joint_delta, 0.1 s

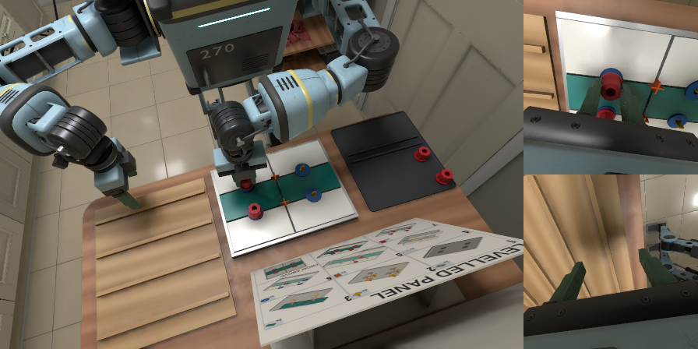R joints 115 74 -88 125 91 -91 -40, 400 -346 106, 1 1 -100, -100 0 -1, 81. L joints 112 0 -92 86 87 -87 80, 445 -85 61, 1 -1 -100, 11 99 -1, 28. Torso joints 420. Base. Camera 811 -108 701, -50 9 -86, 30 95 -7

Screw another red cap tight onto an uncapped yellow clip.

L503500496497506503198472 B500500500
